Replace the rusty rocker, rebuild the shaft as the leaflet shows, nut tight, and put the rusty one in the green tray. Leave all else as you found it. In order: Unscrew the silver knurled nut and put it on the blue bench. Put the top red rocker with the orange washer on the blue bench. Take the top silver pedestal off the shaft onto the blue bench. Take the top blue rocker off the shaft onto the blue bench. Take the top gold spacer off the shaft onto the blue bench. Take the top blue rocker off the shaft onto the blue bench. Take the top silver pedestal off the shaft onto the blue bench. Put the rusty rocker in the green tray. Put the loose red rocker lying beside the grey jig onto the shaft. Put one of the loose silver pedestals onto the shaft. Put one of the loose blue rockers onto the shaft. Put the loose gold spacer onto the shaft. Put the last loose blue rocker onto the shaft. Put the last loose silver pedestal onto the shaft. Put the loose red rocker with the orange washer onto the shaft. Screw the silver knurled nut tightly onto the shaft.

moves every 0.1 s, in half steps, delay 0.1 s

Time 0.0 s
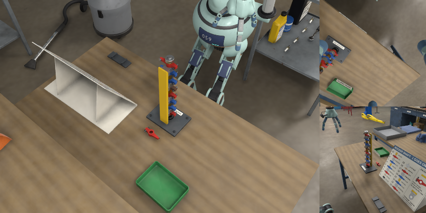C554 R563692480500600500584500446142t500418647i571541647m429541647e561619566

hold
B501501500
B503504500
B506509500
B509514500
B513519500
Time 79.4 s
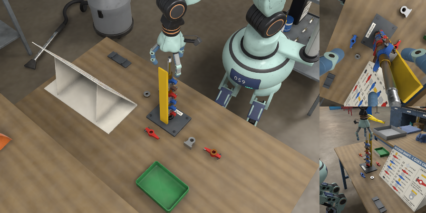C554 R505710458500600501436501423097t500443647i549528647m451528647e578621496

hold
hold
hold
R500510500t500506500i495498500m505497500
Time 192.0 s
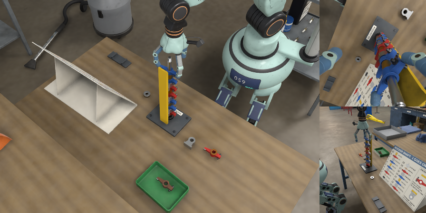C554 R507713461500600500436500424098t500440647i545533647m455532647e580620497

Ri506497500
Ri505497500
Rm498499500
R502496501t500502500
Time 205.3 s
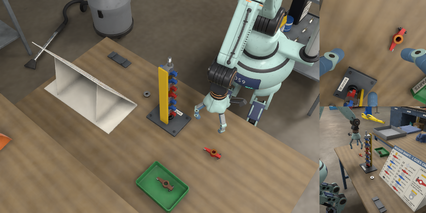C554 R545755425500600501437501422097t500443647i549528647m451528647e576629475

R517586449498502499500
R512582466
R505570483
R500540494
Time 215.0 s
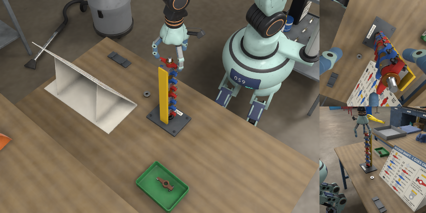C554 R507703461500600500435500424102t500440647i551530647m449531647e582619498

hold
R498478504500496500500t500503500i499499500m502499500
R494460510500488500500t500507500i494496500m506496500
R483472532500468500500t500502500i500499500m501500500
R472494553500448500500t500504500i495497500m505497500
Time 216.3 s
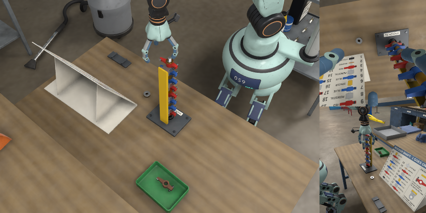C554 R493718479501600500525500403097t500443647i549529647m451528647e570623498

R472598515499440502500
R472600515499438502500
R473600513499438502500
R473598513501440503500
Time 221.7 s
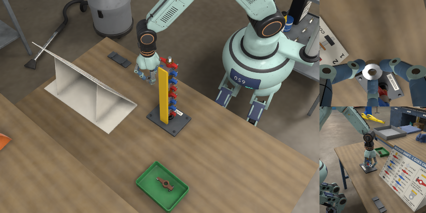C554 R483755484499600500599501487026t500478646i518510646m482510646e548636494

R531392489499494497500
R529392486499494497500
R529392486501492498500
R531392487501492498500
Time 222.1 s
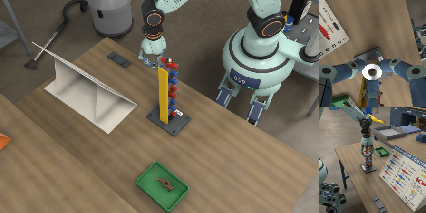C554 R490732482499600500600501492026t500478646i518510646m482510646e563626497

R531392489501494498500
R529392488501494498500
R528394485501492498500
R529396482499490497500
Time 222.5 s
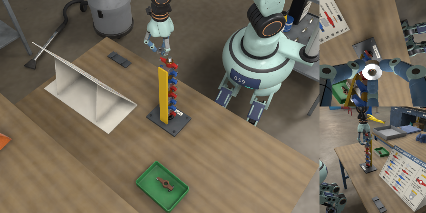C554 R496709479499600500600501497026t500478646i518510646m482510646e577620499

R527412461498486499500
R522432440500480500500
R513464421501476498500
R506492412501474498500
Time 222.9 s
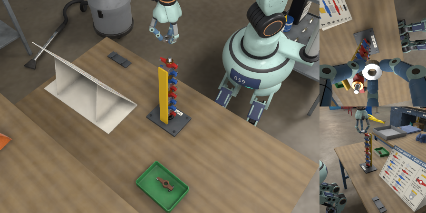C554 R502690472499600500600501508026t500478646i518510646m482510646e584618500

R503514424499478497500
R501522444498484499500
R501516470498490499500
hold
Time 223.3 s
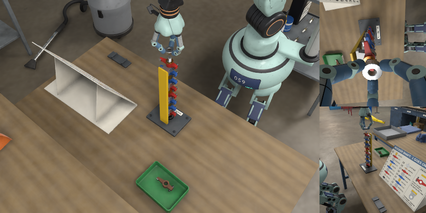C554 R504691456500600501597500524026t500478646i518510646m482510646e579620496

R500500500
hold
R498502499
R500508500
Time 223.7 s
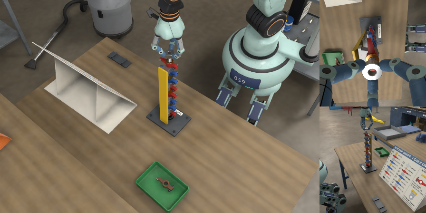C554 R504692455500600500597500525026t500478646i518510646m482510646e579620496

R500516500
R500516500
R500514500
R500512500499500502500
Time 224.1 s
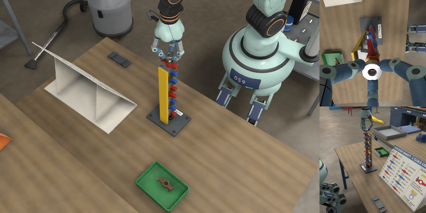C554 R504694454500600500597500525026t500478646i518510646m482510646e578621496

R500512500499508502500
R500508500500546500500
R498502499500588500500
R497502501500606500500
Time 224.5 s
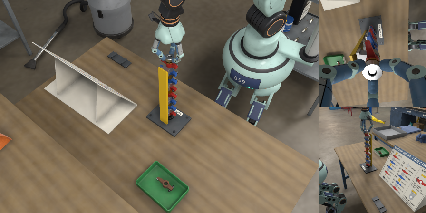C554 R504697454500600500599500511026t500479646i518510646m482511646e579621496

R497502501500610500500
R497502501500612500500
R497502501500612500500
R499500502500610500500
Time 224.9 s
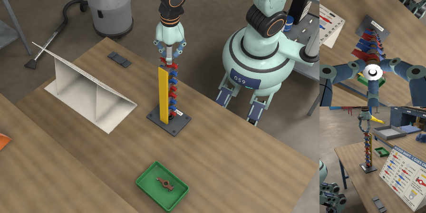C554 R504697454499600500576500436025t500479646i518510646m482511646e579620496

R499500502501612498500m511490494
R497502501501612498500
R497502501500612500500
R499500502500612500500
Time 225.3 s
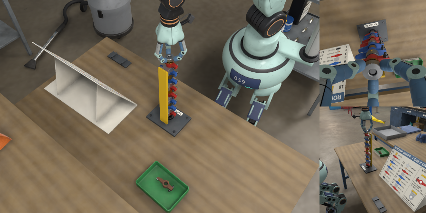C554 R504697454500600500505500400025t500479646i518510646m482511646e578621496

R499500502500610500500
R499502502500612500500
R499500502500612500500
R499500502500614500500
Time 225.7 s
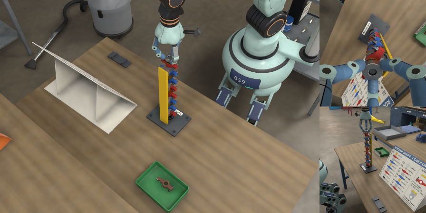C554 R504697454500600500430500429025t500479646i518510646m482511646e578621496

R499500502500612500500
R499500502500610500500
R499500502500610500500
R499500502500612500500
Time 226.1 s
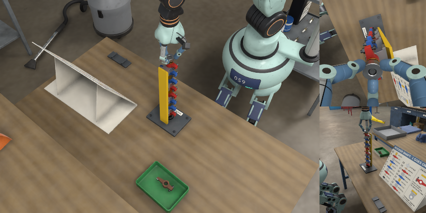C554 R504697454500600500400500504025t500479646i518510646m482511646e578621496

R500500500500610500500
R500500500500612500500i486495494
R500500500500608500500
R500500500500610500500
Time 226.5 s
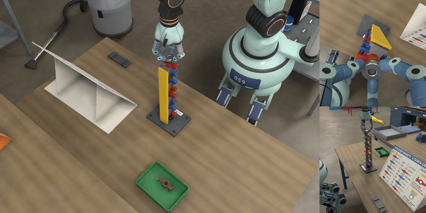C554 R504697454500600500436500577025t500478646i518510646m482510646e578621496

R500500500500608500500
R500500500500612500500
R500500500500610500500
R500500500500610500500
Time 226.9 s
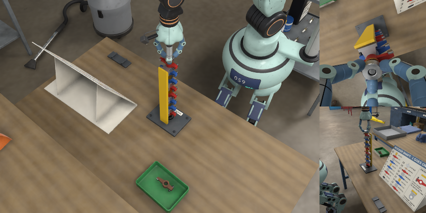C554 R504697455501600500513500599026t500478646i517510646m482510646e578621496

R500500500500602500500
R500500500500564500500
Rt500510496i488493494
R498500499500504500500
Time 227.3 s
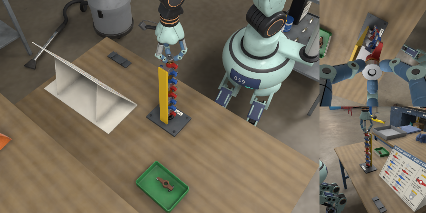C554 R504697455500600499573500568026t500478646i517511646m482510646e578621496

hold
hold
Rt500508497i491495496m509493495
R500500500500490500500t500503499i497498499m503498499
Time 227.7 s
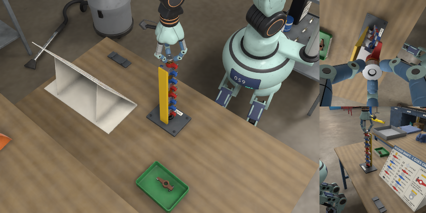C554 R504697455500600499574500567026t500479646i517510646m482510646e578621496

R500500500500452500500t500499500i501501500m499500500
R500500500500412500500t500497500i503501500m498502500
R500500500500396500500t500495500i505502500m496503500
R500500500499390502500t500494500i507503500m495504500
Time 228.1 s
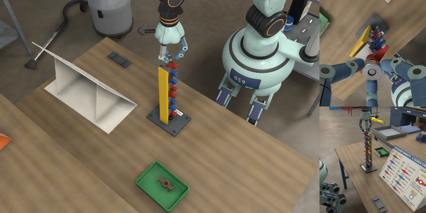C554 R504697455501600500538500593031t500476646i519512646m479511646e578621496

R500500500499390502500m496503500
R500500500500390500500t500498500i503502500
R500500500500392500500
R500500500500390500500
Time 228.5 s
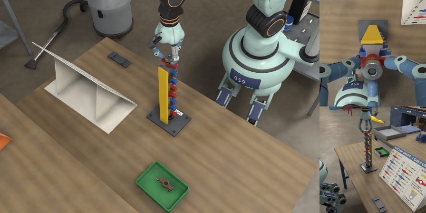C554 R504697455500600500457500590042t500471646i525515646m475515646e578621496

R500500500500392500500
R500500500500392500500
R500500500500392500500
R500500500500390500500
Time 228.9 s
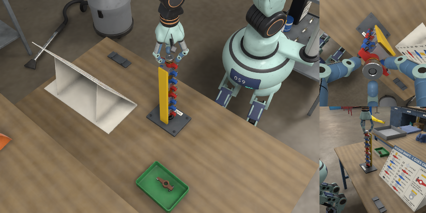C554 R504697455500600500405500530042t500471646i525515646m475515646e578621496

R500500500500390500500
R500500500500390500500
R500500500500392500500
R500500500500390500500
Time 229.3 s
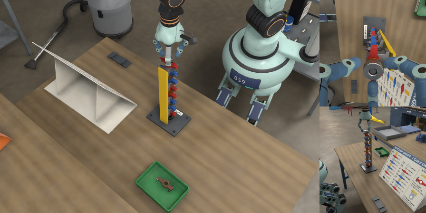C554 R504697455500600500413500450042t500471646i525515646m475515646e578621496

R500500500500390500500
R500500500500388500500
R500500500500388500500
R500500500500392500500
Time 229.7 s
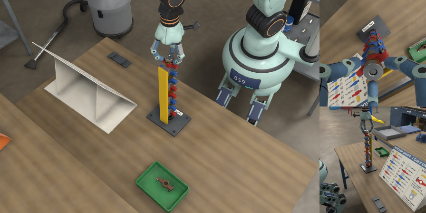C554 R504697455500600500477500403042t500471646i525515646m475515646e578621496

R498500499500390500500
R500500500500392500500
R500500500499390502500
R500500500499390502500
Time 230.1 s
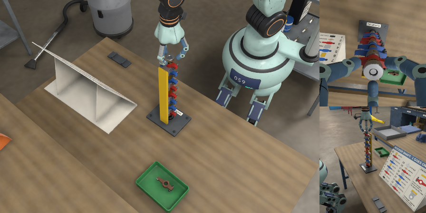C554 R504697454500600500556500417042t500471646i525515646m475515646e578621496

R500500500500390500500
R500500500502390501500
R500500500500388500500
R500500500500398500500
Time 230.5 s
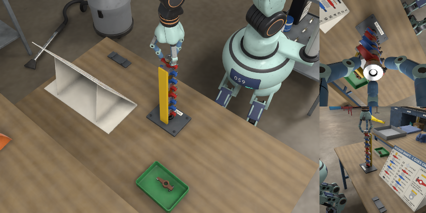C554 R504697454500600500599500486042t500471646i525515646m475515646e578621496

R500500500500436500500
hold
hold
hold
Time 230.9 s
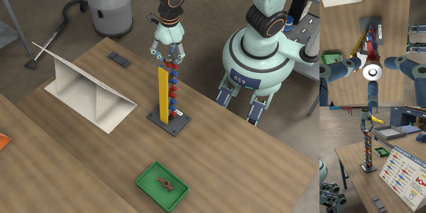C554 R504697454500600500597500524042t500471646i525515646m475515646e578621496

Rt500504500i496497500m504498500
R500500500500502500500
Rt500504500m504498500
R500502500500502500500t500504500i496498500m504498500
Rt500504500i496498500m504498500
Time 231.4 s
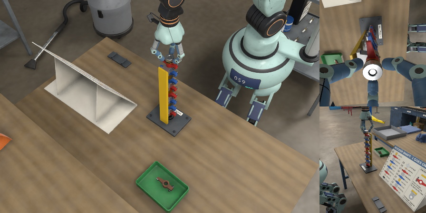C554 R504697454500600500597500523033t500475646i521512646m479513646e578621496

R500500500500510500500t500504500i496498500m504497500
R500500500500548500500t500504500i496498500m499500500
R500500500500588500500t500502499i496498498m503497498
R500500500500608500500t500506497i491495496m509494496
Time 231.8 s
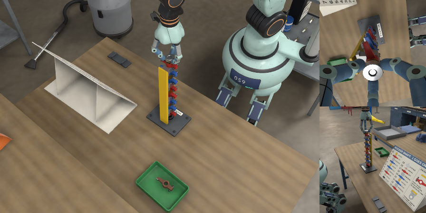C554 R504697454500600500600500498028t500478647i519511647m480512647e578621496

R500500500500608500500t500510495i486493493m514491493
R500500500500608500500i486493493
R500500500500610500500
R500498500500612500500
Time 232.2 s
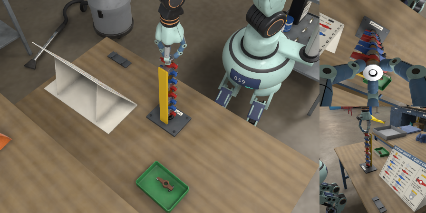C554 R504697454500600500567500426026t500479646i518510646m482511646e578621496

R500498500500608500500
R500500500500610500500
R500498500500610500500
R498498499500610500500
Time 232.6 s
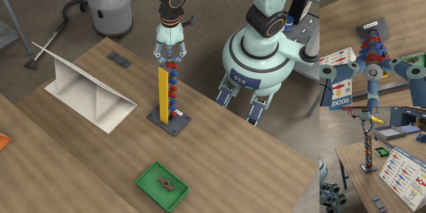C554 R504697454500600500492500400026t500479646i518510646m482511646e579621496

R498500499500610500500
R499498502500610500500
R499498502500612500500
R499500502500610500500
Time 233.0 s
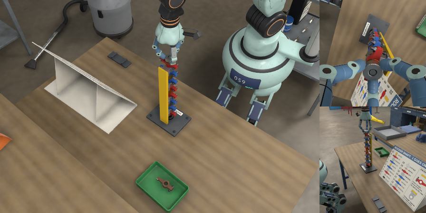C554 R504697454500600500421500439026t500479646i518510646m482511646e578621496

R499500502500610500500
R499498502500610500500
R499498502500610500500
R499500502500608500500
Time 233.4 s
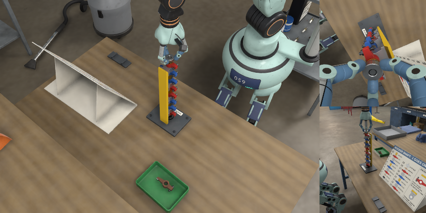C554 R504697454500600501401500516026t500479646i518510646m482511646e578621496

R499500502500612500500
R500498500500610500500
R500498500500610500500i486495493m512493494
R500500500500610500500
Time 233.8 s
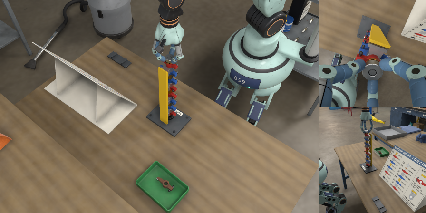C554 R504697454501600500445500583026t500479646i518510646m482511646e578621495

R500498500500610500500
R500498500500610500500
R502498501500608500500
R502498501500608500500
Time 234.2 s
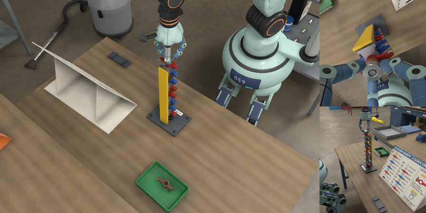C554 R504697454501600500524500597026t500479646i518510646m481511646e578621496

R500498500500602500500
R500498500500564500500
R500498500500524500500
hold
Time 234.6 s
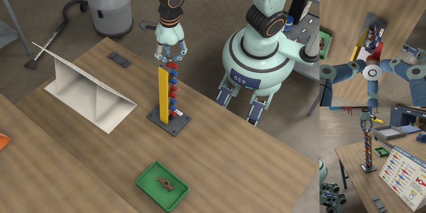C554 R504697454500600499574500567026t500479646i518510646m481511646e578621496

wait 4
R500496500
hold
hold
Rt500507497i490495495m510495495
R500496500500492500500t500502499i496498499m503498499
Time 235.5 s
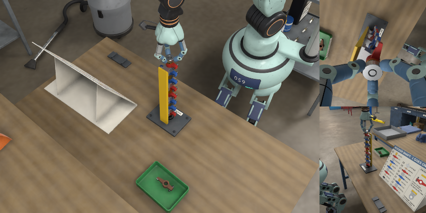C554 R504697454500600499574500567026t500479646i518510646m481511646e578621496

R500496500500454500500t500499500i501501500m499500500
R500498500500412500500t500497500i503501500m498502500
R500500500500394500500t500495500i505502500m496503500
R500500500500392500500t500493500i506502500m495504500
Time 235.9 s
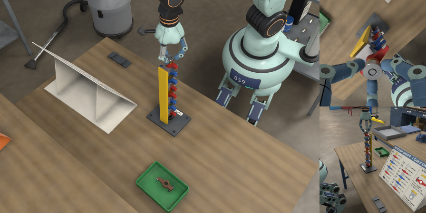C554 R504697454501600500538500592031t500476646i520512646m479512646e578621496

R502500501499390502500t500495500
R502500501499392502500m498501500
R500500500500388500500
R498500499500390500500
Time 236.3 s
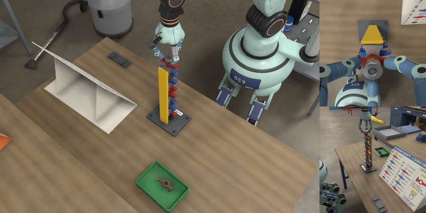C554 R504697454500600500459500591041t500471646i525514646m475515647e579621496

R500502500500390500500
R500500500500390500500
R500500500500390500500
R500500500500390500500
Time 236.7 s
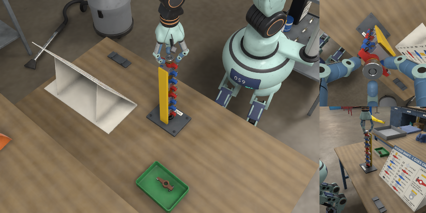C554 R504697454500600500405500530042t500471646i525514647m475514647e578621496

R500500500500390500500
R500500500500390500500
R500500500500390500500
R500500500500392500500
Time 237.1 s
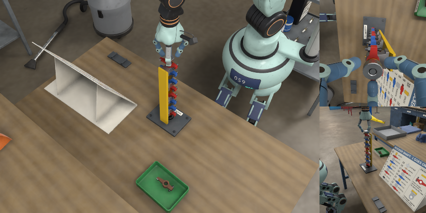C554 R504697454500600500413500450042t500471646i525514646m475514646e578621496

R500500500500392500500
R500500500500392500500
R500500500500390500500
R500500500500390500500
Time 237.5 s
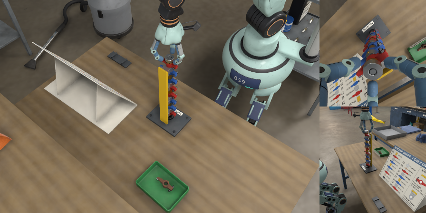C554 R504697454500600500477500403042t500471646i525514646m475514646e578621496

R500500500500390500500
R500500500499390502500
R500500500499390502500
R500500500502392501500
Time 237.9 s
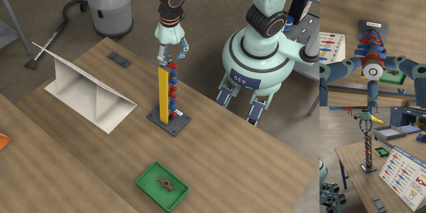C554 R504697454500600499556500417042t500471646i525514646m475514646e578621496

R500500500502390501500
R500500500500388500500
R500500500500392500500
R500500500500398500500
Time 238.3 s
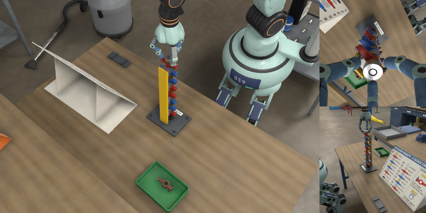C554 R504697454500600500599500486042t500471646i525514646m475514646e578621496

R500500500500436500500
hold
R500500500500496500500
hold
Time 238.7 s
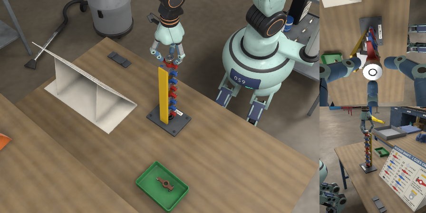C554 R504697454500600500597500524042t500471646i525514647m475514646e578621496

R500500500
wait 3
R500502500
hold
hold
